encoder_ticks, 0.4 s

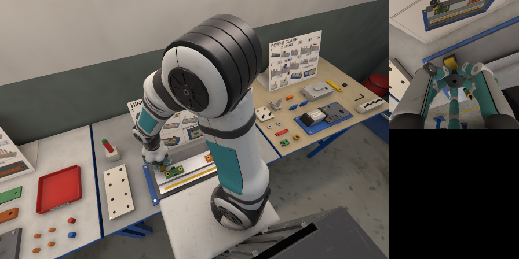R joints -30 14 137 0 29 -162, 366 177 94, 0 0 -100, -98 -21 0, 30, tips 0 -22 146, 22 -7 146, 14 20 146, -14 19 147, -21 -7 146. Torso joints 733. Base. Head -23 55. Camera 7 159 818, 52 -23 -82, -40 -92 0
1707,2212,3607,2045,2376,203,30,0,-22,146,22,-7,146,14,20,146,-14,19,147,-21,-7,146,733,0,0,2048,1781,2679

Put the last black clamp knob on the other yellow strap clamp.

1706,2234,3606,2044,2353,206,15,0,-11,141,7,-2,138,6,7,139,-4,6,139,-6,-2,139,733,0,0,2048,1781,2679
